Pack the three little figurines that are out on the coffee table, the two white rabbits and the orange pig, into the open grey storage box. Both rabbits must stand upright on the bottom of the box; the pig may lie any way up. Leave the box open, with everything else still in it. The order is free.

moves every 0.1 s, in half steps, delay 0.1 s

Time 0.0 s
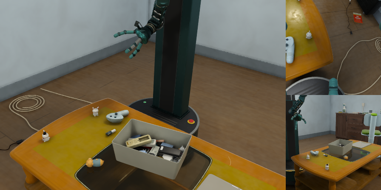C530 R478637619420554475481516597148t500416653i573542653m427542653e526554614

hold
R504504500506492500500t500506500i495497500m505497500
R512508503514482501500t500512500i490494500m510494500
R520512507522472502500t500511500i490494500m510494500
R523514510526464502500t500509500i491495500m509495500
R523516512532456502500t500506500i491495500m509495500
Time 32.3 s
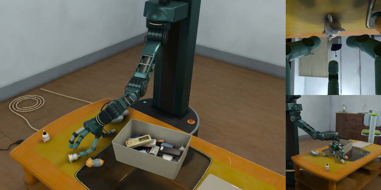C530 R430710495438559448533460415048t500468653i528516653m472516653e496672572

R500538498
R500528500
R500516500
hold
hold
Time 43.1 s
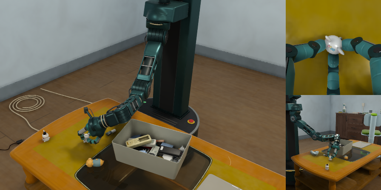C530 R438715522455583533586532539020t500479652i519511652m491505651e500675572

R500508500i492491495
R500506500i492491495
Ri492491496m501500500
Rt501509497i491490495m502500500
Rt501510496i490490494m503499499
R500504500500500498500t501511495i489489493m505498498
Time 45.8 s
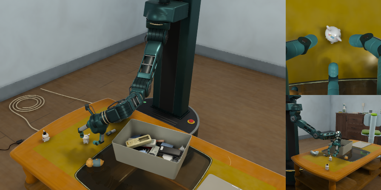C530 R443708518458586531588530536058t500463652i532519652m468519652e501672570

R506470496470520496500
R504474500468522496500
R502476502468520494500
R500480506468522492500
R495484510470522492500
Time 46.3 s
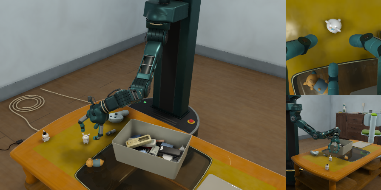C530 R444700517466593512594533511058t500463652i532519652m468519652e500673571

R493488514471522490500
R491494519471524490500
R488500523473524488500
R486502525473522488500
R486502527473522488500
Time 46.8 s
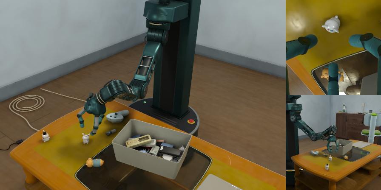C530 R442699521476597493596523483058t500463652i532519652m468519652e497677575

R486502527473524486500
R486504525473524482500
R484504525473522482500
R486504527475522482500
R488502525477522484500
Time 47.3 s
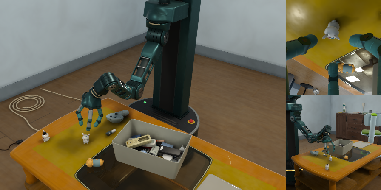C530 R439700527485595472592503460058t500463652i532519652m468519652e491683582

R493502516485514491500
R496500506494504496500
hold
R500500500
hold
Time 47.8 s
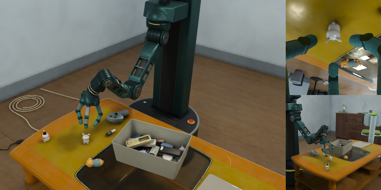C530 R438700530489593465588493453058t500463652i532519652m468519652e488685586

R500490500e502492500
R500478500e500478500
R500470500e500472500
R500478500e502478500
hold
hold
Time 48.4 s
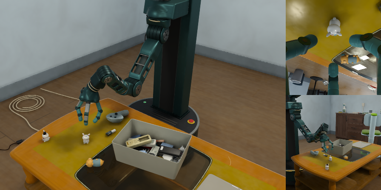C530 R438695530489593465588493453058t500463652i532519652m468519652e488680586

hold
hold
R499520492
R495542486
R495558482
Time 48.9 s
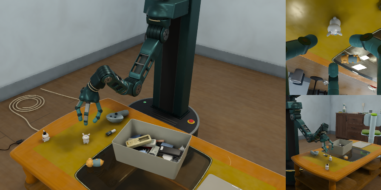C530 R438696529489593465588493453058t500463652i532519652m468519652e488680586

R495562482
R495558486
R495548490
R497538492
R498528494
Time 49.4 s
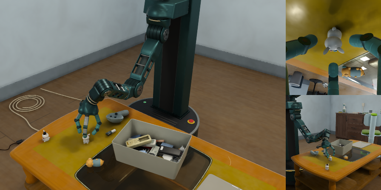C530 R436711525489593465588493453058t500463652i532519652m468519652e490683588

R500516498
hold
hold
hold
Rt500503500i498499500m502499500
Rt500505500i496498500m504498500
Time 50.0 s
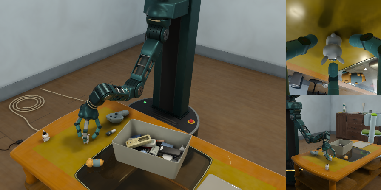C530 R436715525489593465588493453058t500463652i532519652m468519652e491683589

hold
Rt500505500i497498500m504498500
Rt500505500i497498500m504498500
Rt500505500i497498500m504498500
Rt500505500i497498500m504498500
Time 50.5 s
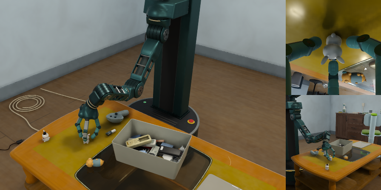C530 R436715525489593465588493453045t500471652i527516652m473516652e491683589

Rt500505500i497498500m504498500
Rt500505500i497498500m504498500
Rt500505500i497498500m504498500
Rt500505500i497498500m504498500
Rt500505500i497498500m504498500
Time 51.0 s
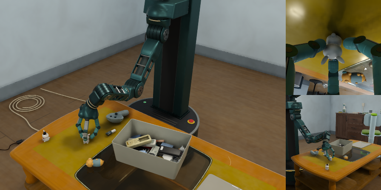C530 R436715525489593465588493453032t500478652i523513652m479512652e491683589

Rt500505500i497498500m504498500
Rt500499500i497498501m501500500
Rt500499500i497498501
Ri496498500
Ri495497500
